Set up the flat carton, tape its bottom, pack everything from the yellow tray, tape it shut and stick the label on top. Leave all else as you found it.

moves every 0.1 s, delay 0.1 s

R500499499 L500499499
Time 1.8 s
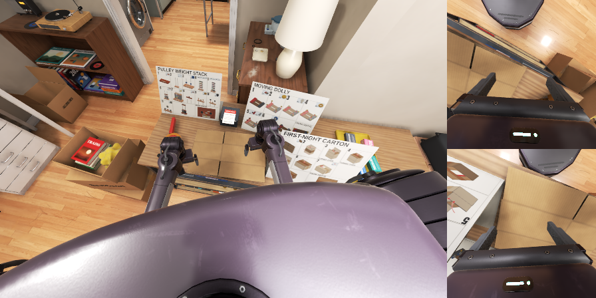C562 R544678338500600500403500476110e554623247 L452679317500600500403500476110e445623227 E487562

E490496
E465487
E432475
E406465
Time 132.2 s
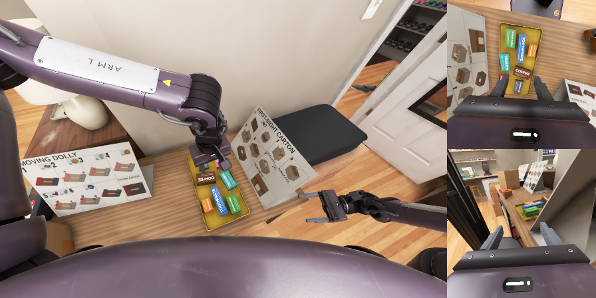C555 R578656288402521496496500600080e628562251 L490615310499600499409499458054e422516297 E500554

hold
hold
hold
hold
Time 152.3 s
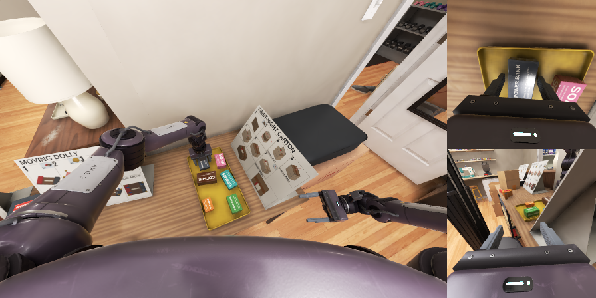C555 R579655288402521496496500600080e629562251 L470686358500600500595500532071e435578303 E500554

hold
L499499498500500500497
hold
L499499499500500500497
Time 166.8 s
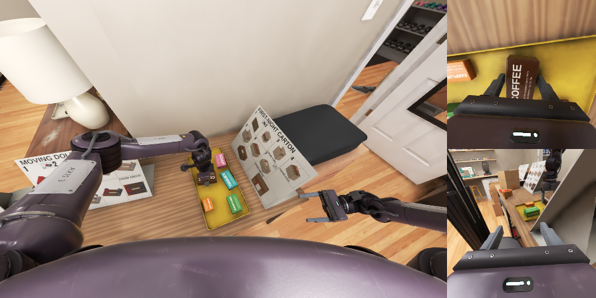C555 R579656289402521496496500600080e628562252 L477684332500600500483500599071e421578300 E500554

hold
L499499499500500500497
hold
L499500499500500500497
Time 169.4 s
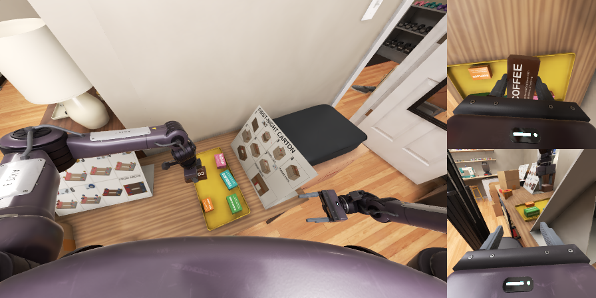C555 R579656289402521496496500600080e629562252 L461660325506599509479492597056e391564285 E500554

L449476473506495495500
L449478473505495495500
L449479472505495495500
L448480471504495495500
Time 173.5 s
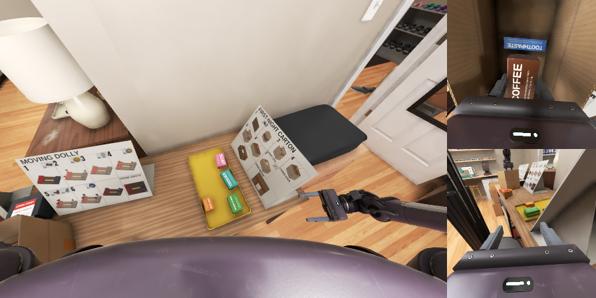C554 R580655289402521496496500600080e629563253 L329656247501600500445501584056e374540212 E500554

L503549501
L502537501
L502524499
L501510499
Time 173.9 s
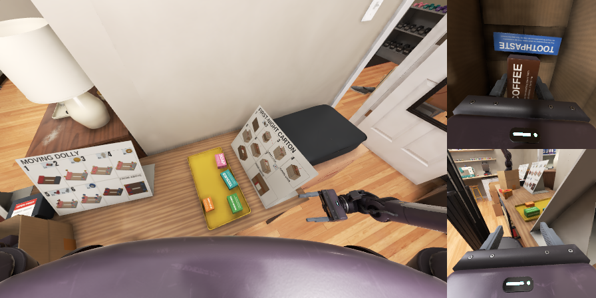C554 R580656289402521496496500600080e629563253 L329676248501600500445501584056e371548222 E500554

L501502499
hold
hold
L501499500500500501540
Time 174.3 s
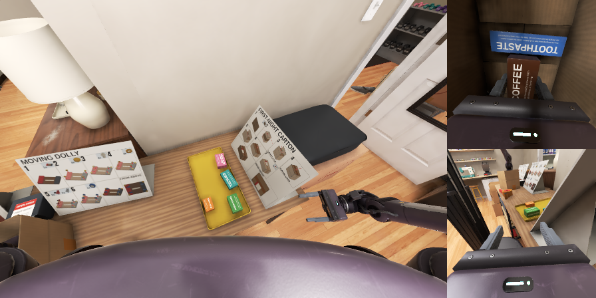C554 R579656289402521496496500600080e629563253 L329678248500600500445500584056e370549223 E500554

L501499500500500500540
L500499499500500500540
L500499498500500500540
L501499499501500500540
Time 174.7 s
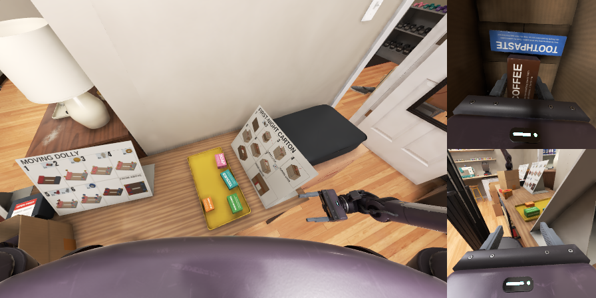C554 R580656289402521496496500600080e629563253 L329678248500600500445500584064e370549223 E500554

L501499499501500500539
L501499499500500500500
hold
hold
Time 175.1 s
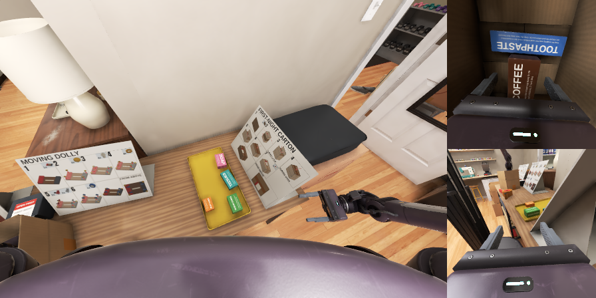C554 R579656289402521496496500600080e629563253 L329678248500600500445500584110e370549222 E500554

hold
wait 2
L500497499
L500484500
L500467499
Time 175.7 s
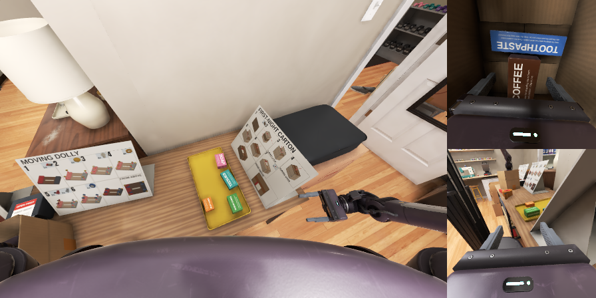C554 R579656289402521496496500600080e629563253 L329676248500600500445500584110e371547220 E500554

L501451498
L501441498e512479467
L501437499
L503437501
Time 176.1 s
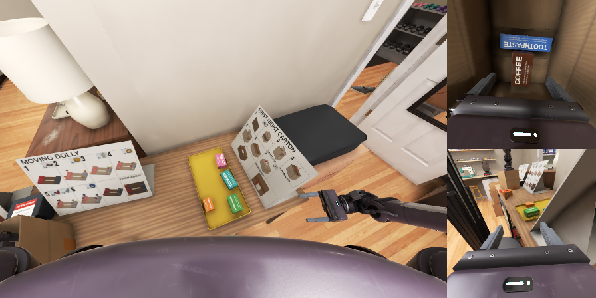C554 R579655289402521496496500600080e629563253 L329654248500600500445499584110e376538207 E500554

L511441505
L523448510
L538463516e512491482
L550476521
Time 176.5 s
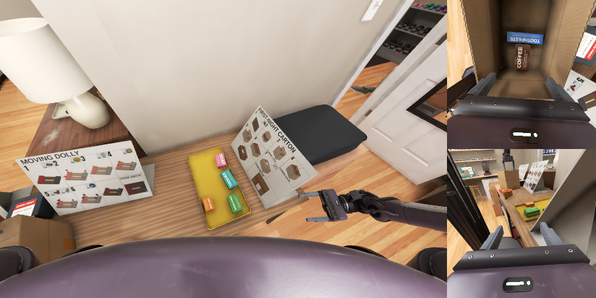C554 R579655289402521496496500600080e629563253 L336630251499600500445500584110e382530199 E500554

L556486525501501500500e507492493
L558492526e503491500
L559496526501501499500
L559499527
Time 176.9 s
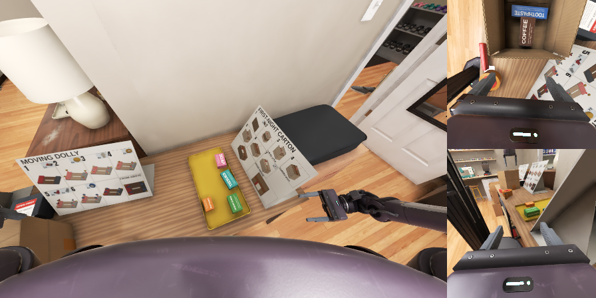C554 R579656289402521496496500600080e629563253 L360624262499600501446498584110e383528197 E500554

L558501527502501498500e492499515
L558502526
L558503525502501498500
L558504526502501498500
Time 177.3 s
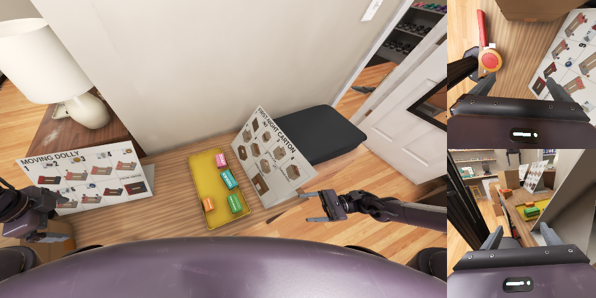C554 R579656289402521496496500600080e629563253 L386625274500600503447498585110e378530205 E500554

L557506526502500497500
L557507526502500496500
L557507526503500496500
L557508525503500495500
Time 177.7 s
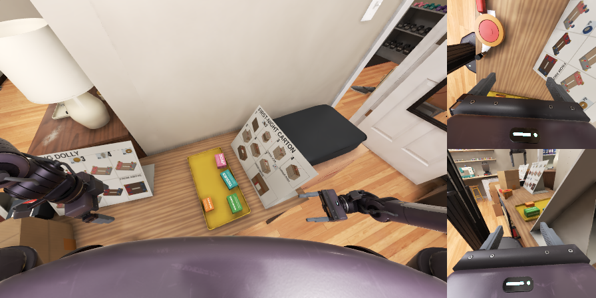C554 R579656289402521496496500600080e629563253 L412628287504600506448497585110e370542225 E500554

L558509525502500494500
L558510525501500494500
L557510525501499494500e513538562
L558511525501499494500e519527561
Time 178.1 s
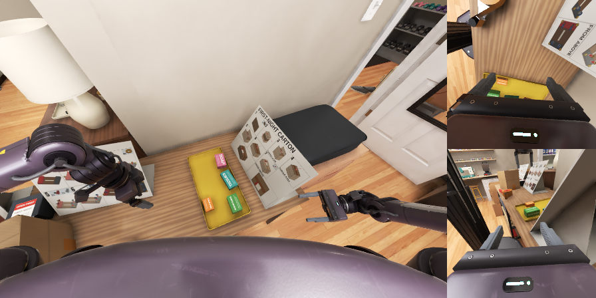C554 R579656289402521496496500600080e629563252 L437632298513599509447499585110e372559252 E500554

L558512525501499495500e525516561
L557513524500499496500e530505560
L555515524500499497500e535499557
L554516524500499498500e541505552
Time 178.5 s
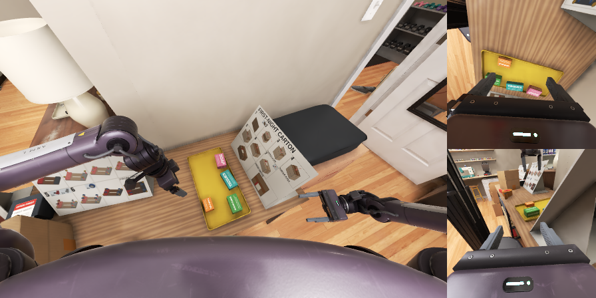C554 R579656289402521496496500600080e629563252 L463638310519598509445503584110e385563278 E500554

L554517523499499499500e546509547
L553519523499500500500e553504544
L552522523499501502500e558504539
L549526522499502505500
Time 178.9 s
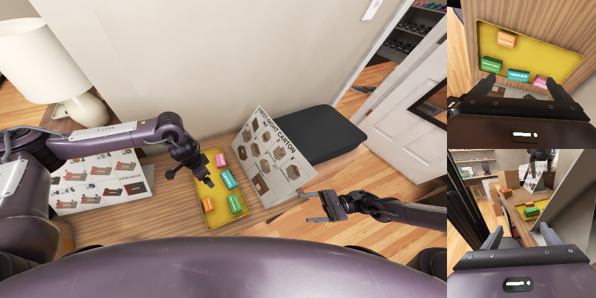C555 R579656289402521496496500600080e629562252 L486646321518598507445504583110e407565298 E500554

L543531519497504509500
L537534516496506513500e580506520
L525535510497505511500e567501511
L513532505498503506500e543506502
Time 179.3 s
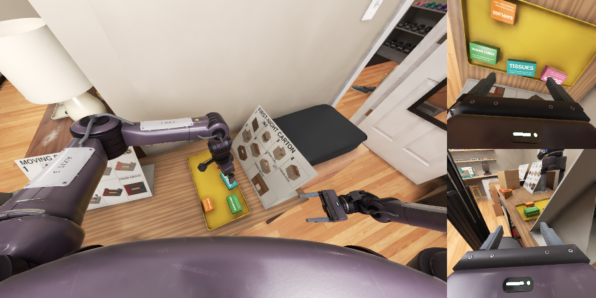C555 R579656289402521496496500600080e628562252 L504661329503600501450500587110e438568307 E500554

L503521501e520508499
L499508499
hold
hold
